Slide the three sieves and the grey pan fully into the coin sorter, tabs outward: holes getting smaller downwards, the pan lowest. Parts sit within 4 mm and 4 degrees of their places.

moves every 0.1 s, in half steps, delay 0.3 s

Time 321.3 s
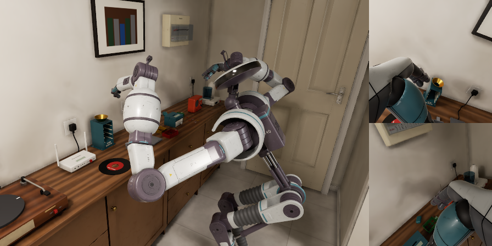C522 R540596704427568493495504600119t521486652i530630654m506630655e682609706 L439591561510567574599495490119t521513652i530370654m506370654e472643445

hold
R500496500e505492496 L500496500
R502488499e512474488 L502488499e501490502
R502478499e518458481 L502476499e503480501
R502468499e518446481 L502466499e504468500
R502460499e515442484 L502458499e503462501
R502450499501500502500e510440489 L502450499e501458506
R500446500e507440492 L500446500e499454507
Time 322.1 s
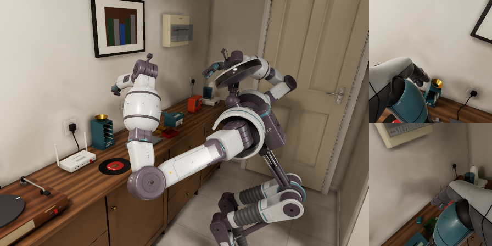C522 R540593704427568493495504600119t521486652i530630654m506630655e684604704 L439587561510567574599495490119t521513652i530370654m506370654e472641445

R500450500e506442495 L500452500501500502500e502454504
R500454500e506446495 L500454500e503456501
R500460500e505452496 L500460500e503460501
R500462500e505456497 L500462500e503462501
R500460500e504456498 L500460500e503460503
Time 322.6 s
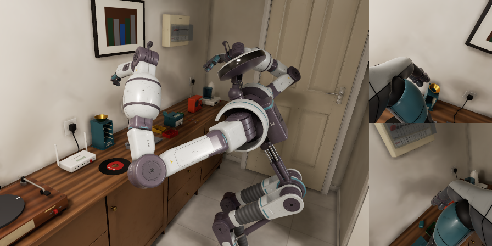C522 R540580704427568493495504600119t521486652i530630654m506630655e686589701 L439574561510566574599496490119t521513652i530370654m506370654e472629446

R500458500e504454498 L500458500e503458501
R500458500e504456498 L500458500e503460501
R500460500e502458499 L500460500e502462504
R500460500e502458499 L502460499e503462503
R500462500e504458498 L502462499e504460500
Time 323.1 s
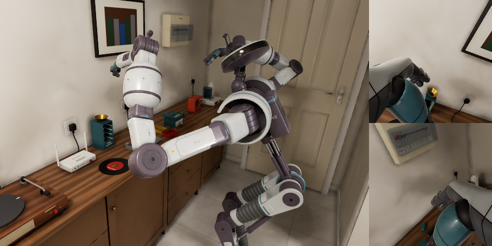C522 R540570704427567494495504600119t521486652i530630654m506630655e687576700 L439564561510566574599496490119t521513652i530370654m506370654e473619447

R502464499e504460500 L500464500e504462500
R502458499e503456501 L500458500e503458503
R500456500e503454501 L500456500e506456499
R500458500e503454501 L500458500e506456499
R500460500e503456501 L500460500e506458499
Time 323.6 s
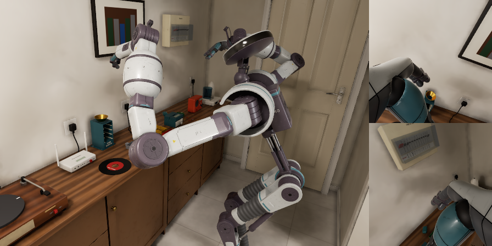C522 R541559704426567493495504600119t521486652i530630654m506630655e687566700 L440553561510566574599496490119t521513652i530370654m506370654e473609447

R500458500e503456501 L502458499e507460501
R500462500e503456503 L501460497e508460498
R500460500e503454503 L500460500e511458499
R500458500e503450503 L500460500e511456499
R500460500e503448503 L498462501e513458499
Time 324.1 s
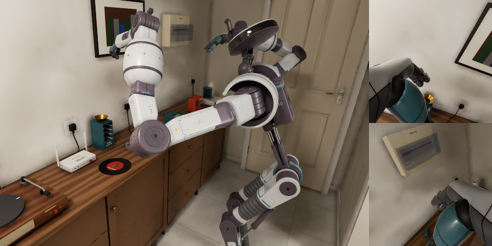C522 R541548704426567493495504600119t521486652i530630654m506630655e688554701 L440542560510566574599496490119t521513652i530370654m506370654e475598447

R498470501e505450502 L498470501e517462494
R496480502e505456502 L496482502e517470494
R496492502e503468501 L496496502499500498500e510486498
R496500502499500498500e502484499 L496504502e503498501
L496504502e497502503
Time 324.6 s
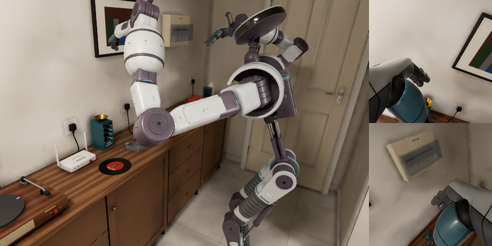C522 R540539704426567493495504600119t521486652i530630654m506630655e689541701 L440533561510566574599496490119t521513652i530370654m506370654e478587447

hold
R502496499
hold
Lm500501500
Li498500500m500515501
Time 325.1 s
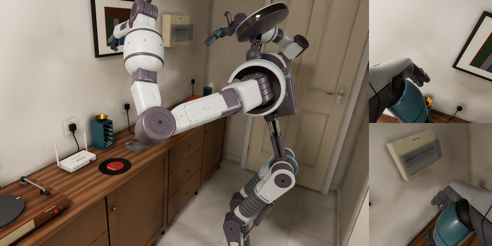C522 R539539704427568493495504600119t521486652i530630654m506630655e689537701 L439534561511566574599495490119t521513652i530370654m506370654e479586446

Li495500500m500553484
Li493500499m502570455
Li494500499m503554446
Lm502523460
hold
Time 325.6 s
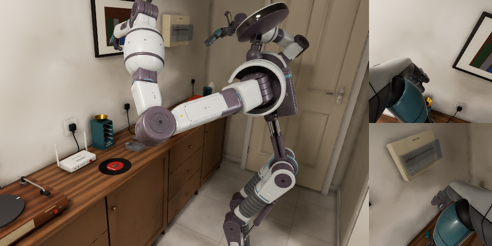C522 R540539704427568493495504600119t521486652i530630654m506630655e689537701 L439533561511566574599495490104t521514652i527371653m505407648e479586446

Lm500502492
Lm500500494
hold
hold
hold
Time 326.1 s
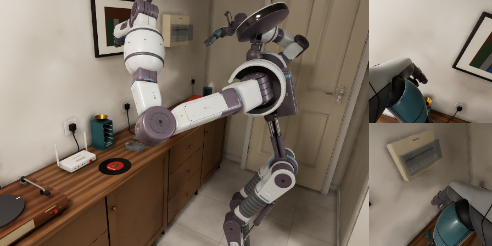C522 R540539704427568493495504600119t521486652i530630654m506630655e689537701 L439533561511566574599495490085t521514652i522371653m508446596e479586446

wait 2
L496524511498508505500t500498501i499509502
L490550522493518510500t500495501i500513502
L484576532491528513500t500492501i500514501
L484584536492532517500t500489501i500512500
L483590539492534517500t500488501i500510500
L485588540491534518500i500510500
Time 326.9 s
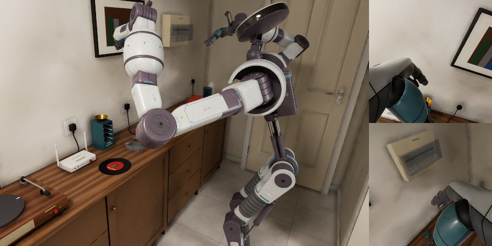C522 R540539704427568493495504600119t521486652i530630654m506630655e689537701 L438538563513568572599498484080t521512652i521379654m508445593e480589447

L485588540491534518500t500495498i500511500
L485590540492534517500t500494499i500511500
L485590540492534517500t500492499i500511500
L485590540491534518500t500490500i501511500
L485588540491534518500t500489500i501510500
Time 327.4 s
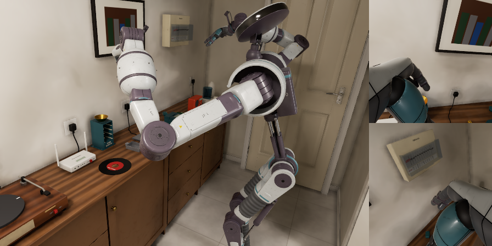C522 R540539704427568493495504600119t521486652i530630654m506630655e689536701 L435561572522577560589510455056t522498654i522397654m508445593e481601450

L485588540491534518500t500489500i500504500
L485590540491532518500t500489500i500503500
L485590540491532518500t500489500
L487588539492534517500t500499500
L487588539492534517500t500492499i501511498m500500498
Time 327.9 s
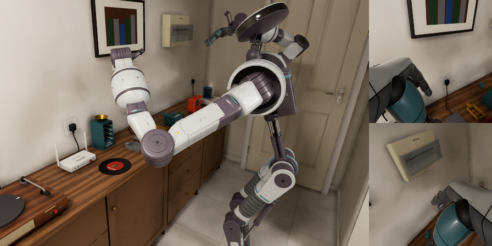C522 R540539704427568493495504600119t521486652i530630654m506630655e689536701 L431585582526585546568518429034t522483653i523412654m508445593e480612458

L486590542491534519500t500500501i500501500m501500500
L486590542491534519500t500496500m500500501
L488590541491534518500i500499501m500500501
L489588538491532518500t501489498i501510498m500500497
L489588538489532518500t500499500i500499500m500501500
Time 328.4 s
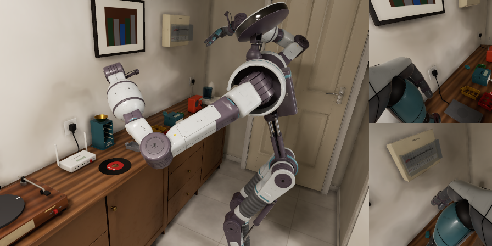C522 R540539704427568493495504600119t521486652i530630654m506630655e689536701 L427609592523592532540521411020t522473653i523418654m508445592e479620469

L487588539489534518500m500500501
L488588541491534518500t499504501i499493501
L488590541491534518500
L489590538491534519500e492506550
L489590538491534519500
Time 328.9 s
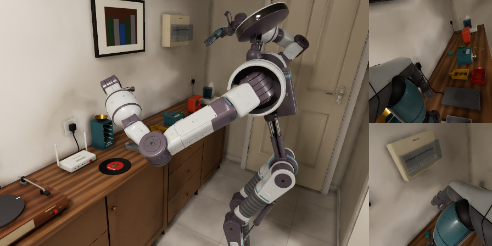C522 R540539704427568493495504600119t521486652i530630654m506630655e689536701 L424632602516597518508516402018t522469653i523416654m509446592e476625482

L489590538491532519500
L491594537491530518500
L490592531492526515500
L492590526492522512500
L494580516495514509500
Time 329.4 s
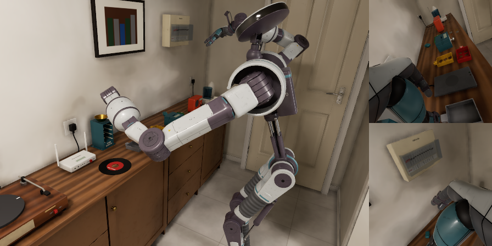C522 R540539704427568493495504600119t521486652i530630654m506630655e689536701 L421656611504600507475508403021t521471653i523414654m508445593e475628497

L497566508498508505500
L498540501
hold
hold
hold
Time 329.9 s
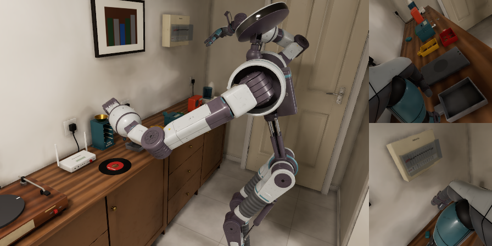C522 R540539704427568493495504600119t521486652i530630654m506630655e689536701 L418678617496600502459500409021t521471653i523414654m508445593e476631507

L497514503
L494526505500502500500
L494532505500504500500
L493528503
L496526502
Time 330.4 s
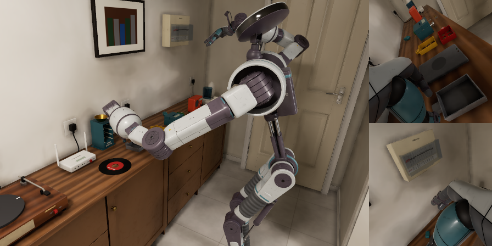C522 R540539704427568493495504600119t521486652i530630654m506630655e689536701 L418680617495600502459500409021t521471653i523414654m508445593e476632508

L500522500
hold
L500504500
hold
Lt500496500i500502500
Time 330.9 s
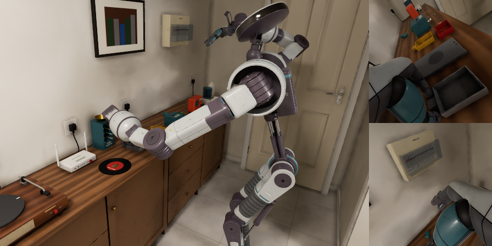C522 R540539704427568493495504600119t521486652i530630654m506630655e689536701 L417688618495600502457500410021t521471653i523414654m508445593e477634511

Lt500494500i500503500
Li500503500
Lt500495500i500503500
Lt500496500i500503500
Lt500496500i500504500
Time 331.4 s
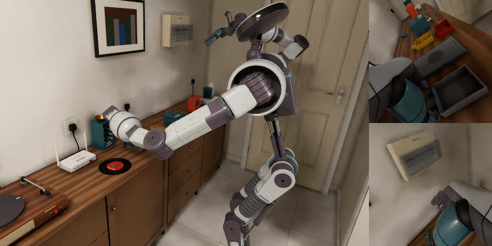C522 R540539704427568493495504600119t521486652i530630654m506630655e689536701 L417688618495600502457500410016t521467653i523416654m508445593e477634511

Lt500496500
Lt500496500i501504500
Lt500496500i501504500
Lt500498499i500502499
Lt501491497i501508498m500500497
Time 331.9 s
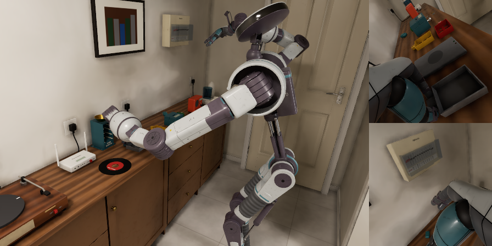C522 R540539704427568493495504600119t521486652i530630654m506630655e689536701 L417688618495600502457500410008t522461653i523420655m508445593e477634511

Lt501485495i502514496m500501496
Lt501483495i502516495
Lm500500496
Lm500500496
Lt502484495m500500496
Lm500500496
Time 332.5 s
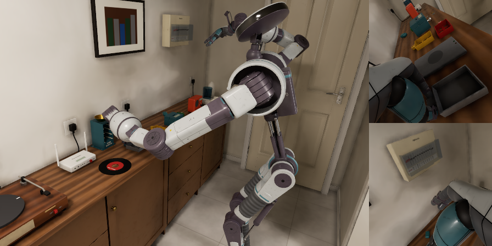C522 R540539704427568493495504600119t521486652i530630654m506630655e689536701 L417688618495600502457500410004t521459653i523422654m509446589e477634511

L500484500e492490493
L500458500m500500496e488482488
L500436496500494500500e488480479
L502432490502482499500m500500496
L504450485501472497500
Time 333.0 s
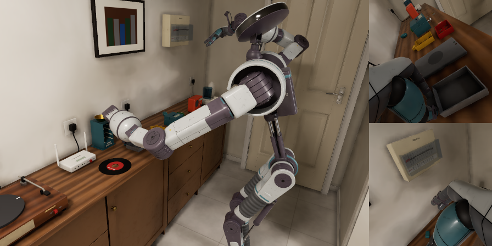C522 R540539704427568493495504600119t521486652i530630654m506630655e689536701 L417686618495600502457500410004t521459653i523422654m509446583e477634511

L503476483501466497500m500499498
L502494481500462500500
L501502479500460500500
L503500479502460499500
L504500480502460499500
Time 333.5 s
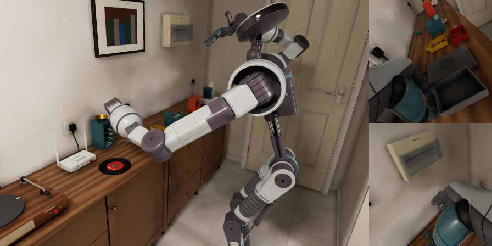C522 R540539704427568493495504600119t521486652i530630654m506630655e689536701 L417674615495600501477500403005t521459653i523422654m509445579e476632502

L504500480502460499500
L502500481500460500500
L504500480500460500500
L504500480502460499500
L503502479502460499500
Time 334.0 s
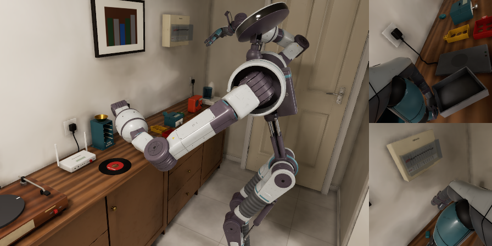C522 R540539704427568493495504600119t521486652i530630654m506630655e689537701 L418674609496600500514501401005t521459653i523422654m509445579e481636491

L502500481500460500500
L505500482500460500500
L504500480500460500500
L504500480500462500500
L502500481500462500500
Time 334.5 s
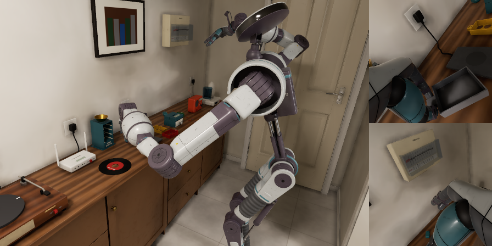C522 R540539704427568493495504600119t521486652i530630654m506630655e689537701 L419674604497600500548501412005t521459653i523422654m509445579e486640484

L504500480500460500500
L504500480497460499500
L504500480497460499500
L503500483500460500500
L502502481500460500500e511514510
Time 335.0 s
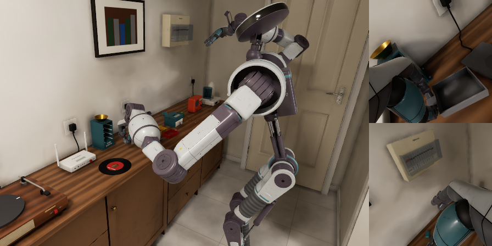C522 R540539704427568493495504600119t521486652i530630654m506630655e689536701 L420674599498600499576501435005t521459653i523422654m509445579e491645482

L504502480499460498500
L503510483497464499500
L505532487497470499500
L503548492498480501500
L500554496
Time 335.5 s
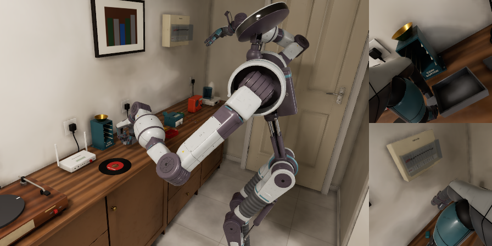C522 R540539704427568493495504600119t521486652i530630654m506630655e689536701 L421674594499600500594500466005t521459653i523422654m509445579e495649484

L499550498
L500538500
L501524502t501492498i501508498
Lt501500500i500501500
Lt500501500i500499500
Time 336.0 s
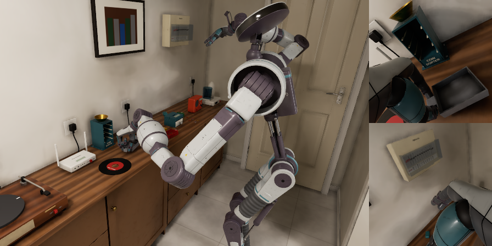C522 R540539704427568493495504600119t521486652i530630654m506630655e689536701 L421686592499600499597500478005t521459653i523422654m509445579e500655486

hold
Lt500500499i500499500
Lt500501500i500499500
Lt500505500i499495500m500500501
Lt500511500i499491500m500501507
Lt500509500i499493500m500500507
Li500497500m500500507
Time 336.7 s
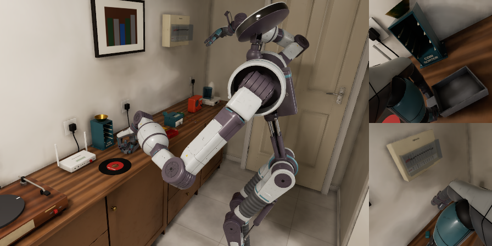C522 R540539704427568493495504600119t521486652i530630654m506630655e689536701 L421688593499600499597501477009t521461653i523419655m509445579e501656486

Li500501500m500500507
Lm500500506
Lm500501504
Lm500500503
hold
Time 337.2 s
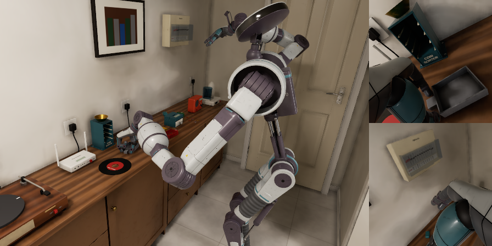C522 R540539704427568493495504600119t521486652i530630654m506630655e689536701 L421688593499600499597500477021t521471653i522413655m509446589e501656486

hold
L499474498
L499446498502500499500e482482495
L497428495510500498500
L497434488520500495500
L495458480529500491500
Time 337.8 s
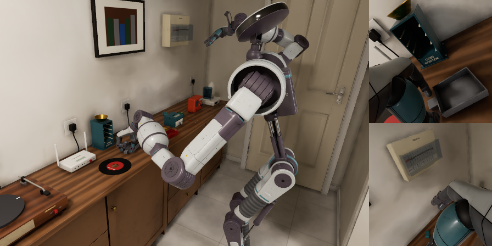C522 R540539704427568493495504600119t521486652i530630654m506630655e689536701 L421685592499600499597501477021t521471653i522413655m509446593e500655486

L494478478535502490500
L494492478537502489500
L494494477538500491500
L494494478538500491500
L494496478538500491500
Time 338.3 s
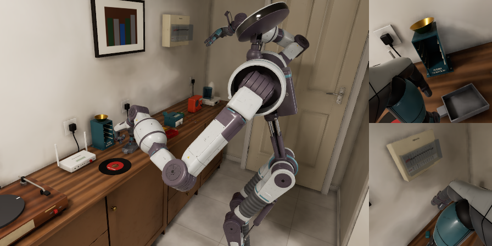C522 R540539704427568493495504600119t521486652i530630654m506630655e689536701 L420673590505598521597500477021t521471653i522413655m509446593e501653479

L494496478538500491500e537508456
L494496478538500491500
L494496477538502491500
L495502480538502491500
L497516488538500491500
